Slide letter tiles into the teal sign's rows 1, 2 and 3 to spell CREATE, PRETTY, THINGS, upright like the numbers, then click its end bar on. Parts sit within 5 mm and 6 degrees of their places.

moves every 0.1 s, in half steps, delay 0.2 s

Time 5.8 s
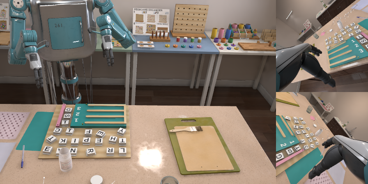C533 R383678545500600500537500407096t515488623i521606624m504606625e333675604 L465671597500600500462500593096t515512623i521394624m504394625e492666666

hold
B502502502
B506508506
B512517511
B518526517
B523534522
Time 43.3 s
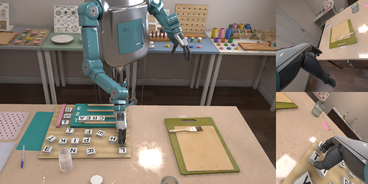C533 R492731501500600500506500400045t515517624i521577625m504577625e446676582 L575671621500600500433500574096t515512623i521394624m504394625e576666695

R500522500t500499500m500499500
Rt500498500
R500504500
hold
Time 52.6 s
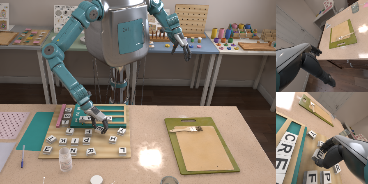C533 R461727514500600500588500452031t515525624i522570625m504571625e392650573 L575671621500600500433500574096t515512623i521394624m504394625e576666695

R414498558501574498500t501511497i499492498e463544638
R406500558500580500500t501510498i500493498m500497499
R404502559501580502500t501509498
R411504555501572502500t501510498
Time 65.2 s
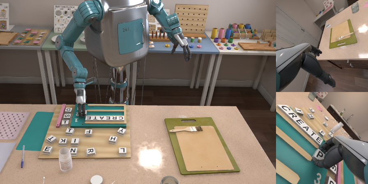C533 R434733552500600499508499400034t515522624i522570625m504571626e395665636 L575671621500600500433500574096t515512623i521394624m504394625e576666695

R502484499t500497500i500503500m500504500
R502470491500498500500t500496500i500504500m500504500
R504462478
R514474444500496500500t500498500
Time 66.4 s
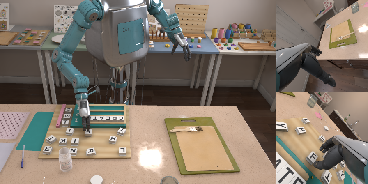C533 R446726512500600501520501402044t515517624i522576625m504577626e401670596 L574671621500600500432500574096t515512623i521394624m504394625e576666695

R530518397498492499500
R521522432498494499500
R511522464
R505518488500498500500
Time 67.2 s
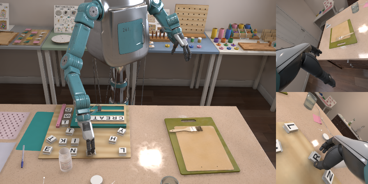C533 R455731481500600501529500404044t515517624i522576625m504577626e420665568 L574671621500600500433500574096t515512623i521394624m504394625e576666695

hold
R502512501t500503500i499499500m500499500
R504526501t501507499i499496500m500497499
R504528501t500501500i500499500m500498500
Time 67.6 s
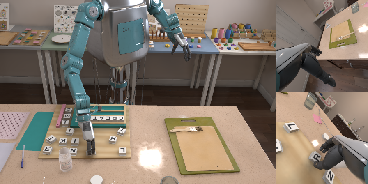C533 R455732481500600500529500404044t515518624i521576625m504577626e421665568 L574671621500600500433500574096t515512623i521394624m504394625e576666695

R502520499
R500512500
hold
hold
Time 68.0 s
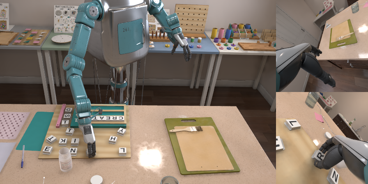C533 R456737481500600500529500404041t515519624i521575625m504575626e424665568 L575671621500600500432500574096t515512623i521394624m504394625e576666695

hold
R498500501t500504500i500495500m500495500
R496500499
Rt500504500i500495500
R499496498t500503500i500498500
R500484500t501511498i500494499m500496499
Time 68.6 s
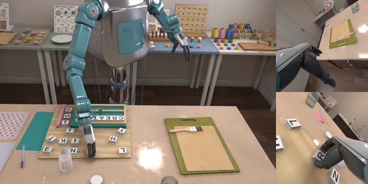C533 R455737481500600500529500404034t515522624i521571625m504571626e424665568 L575671621500600500433500574096t515512623i521394624m504394625e576666695

R499470502t501518496i499490498m500494498
R496456507500506500500t501516496i499491498
R492452517500514500500t501514497m500493498
R481464544500532500500t501511498i500493499m500495499
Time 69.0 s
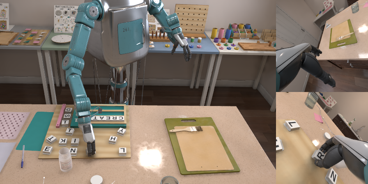C533 R455733482500600500529500404031t515524624i521570625m504570625e420665569 L575671621500600500433500574096t515512623i521394624m504394625e576666695

R467480571500552500500t500509498i500494499
R455492595500570500500t500507499i500495499m500496499
R446498608500582500500t500505499i500496499m500497499
R442500615501586502500t500504499i500497499
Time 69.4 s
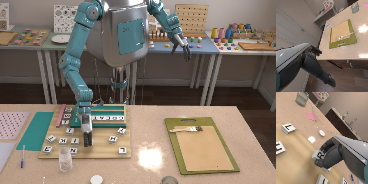C533 R450726492500600500501500400031t515524624i521570626m504570626e415672583 L575671621500600500433500574096t515512623i521394624m504394625e576666695

R442502617501588502500t500504499i500498499m501498499
R444502616502588501500e534526588
R444504616502588501500t500507499i500497500e512512567
R444504616502586501500t500510498i500495499m500496499e482498548
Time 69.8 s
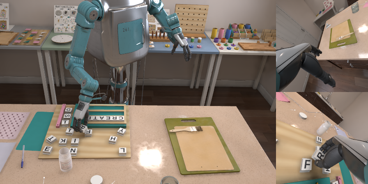C533 R438725516501600499442500418032t515522624i521570625m504570625e419680605 L575671621500600500432500574096t515512623i521394624m504394625e576666695

R446504614502584501500t500512498i500493499e480496543
R451504602502576501500t500511498e502502545
R461506587502566501500t501510498i500494499e520506544
R474508559502544501500t501508498i500495499
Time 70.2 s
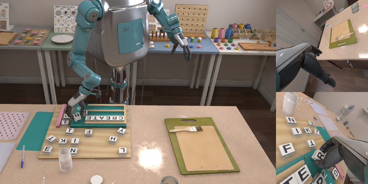C533 R426725540500600499406500467031t515524624i521570625m504570625e417680616 L574670621500600500433500574096t515512623i521394624m504394625e576666695

R488512532502524499500t501507499i500496499m500497499
R495510512t501506499
R499506502i499497499
R500504500502500501500
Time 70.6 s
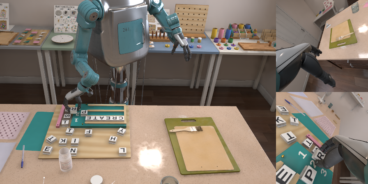C533 R421727550500600499400500493031t515523624i522570625m504570625e420680620 L575671621500600500432500574096t515512623i521394624m504394625e576666695

Rt500507499
Rt500508498i500495499
Rt500509498m500496499
hold
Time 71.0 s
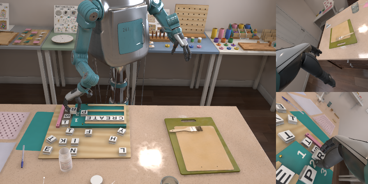C533 R421728551500600500400500495032t515523624i521570625m504570625e420681620 L575671621500600500433500574096t515512623i521394624m504394625e576666695

R502504499t500510498i500494499
R502510501500498500500
R502516501499496498500
R501522504
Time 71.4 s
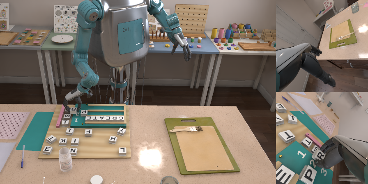C533 R421728551500600500400500494031t515523624i521570625m504570625e420681620 L575671621500600500433500574096t515512623i521394624m504394625e576666695

R505522503500498500500
R511514501
R520506499t501509499i500495499
R533502501
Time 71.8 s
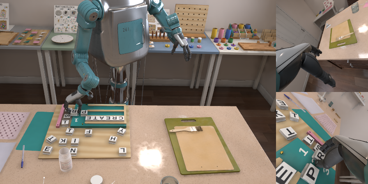C533 R422732551500600500400500492031t515523624i521570625m504570625e421681621 L574671621500600500433500574096t515512623i521394624m504394625e576666695

R544500503t501508499
R548500502
R540502502t500507498i500496499m500497499
R527502501t500506499i500497500
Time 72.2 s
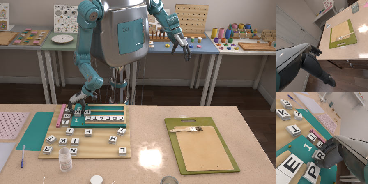C533 R429733551500600500400500492031t515523625i521570625m504570625e426682620 L574671621500600500432500574096t515512623i521394624m504394625e576666695

R515500502t500505499
Rt500507499i500496499
hold
Rt500507499
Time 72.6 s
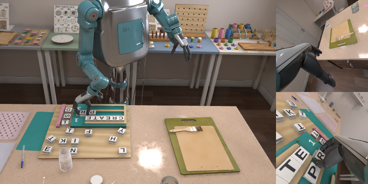C533 R434733552500600500400500492032t515523624i521570626m504570625e429682620 L574671621500600500433500574096t515512623i521394624m504394625e576666695

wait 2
R502502499t500504500i500498500m500499500
R504502499t500499500i500501500m500501500
R506500500
R506500500t500498500i500502500m500502500
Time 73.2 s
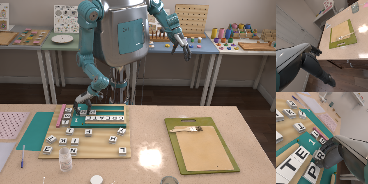C533 R435733552500600500400500492032t515523625i522570625m504570625e429682620 L575671621500600500433500574096t515512623i521394624m504394625e576666695

R504496501t500498500i500502500m500502500
R502488499t500497500i500503500m500503500e493498498
R497476497498498501500t500496500i500504500m500505500e488498493
R493464489500494500500
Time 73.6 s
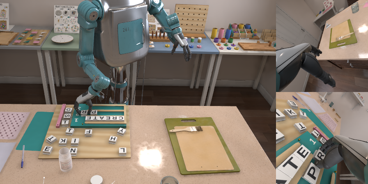C533 R436732552500600500400500492037t515521625i522573625m504572625e429682619 L575671621500600500433500574096t515512623i521394624m504394625e576666695

R485468467500480500500
R473482437500466500500
R458496414500452500500i500501500
R451500395500442500500
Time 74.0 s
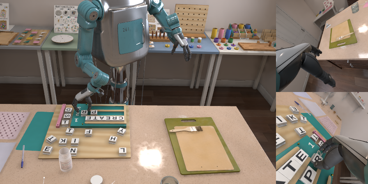C533 R434726549500600500401500486044t515517625i522576625m504577626e426682617 L575671621500600500432500574096t515512623i521394624m504394625e576666695

R447500388500436500500e420470443
R447498386500434500500e419462439
R446498384498434499500e426456439
R446498384498436499500e436450439
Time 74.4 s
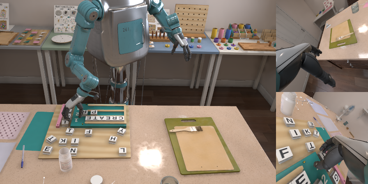C533 R425726528500600501414500448045t515517625i522577625m504577626e413678606 L575671621500600500433500574096t515512623i521394624m504394625e576666695

R447500386499436498500e445446432
R447502386499434498500e455440425
R451508393498438499500e471442423
R456516404498446499500
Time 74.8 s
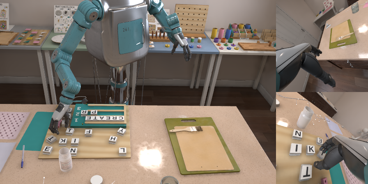C533 R414726504500600501447501415045t515517625i522577625m504577626e399668592 L575670621500600500433500574096t515512623i521394624m504394625e576666695

R467520430498462499500
R478518458496478499500
R489518482498490499500
R497512495
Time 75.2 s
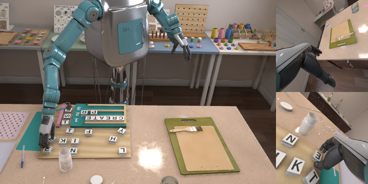C533 R405729483500600501485501401045t515517625i522577625m504577626e398657574 L574671621500600500433500574096t515512623i521394624m504394625e576666695

hold
R501504502
hold
hold
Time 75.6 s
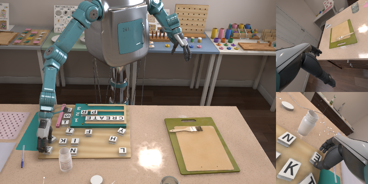C533 R404731482501600500487500401045t515517625i522577625m504577626e399657573 L575671621500600500433500574096t515512623i521394624m504394625e576666695

R500502500t500501500m500499500
R500512500501498502500t500503500i499499500
R502524499t501507499i499496500m500497499
R502528499t500501500i500498500m500499500
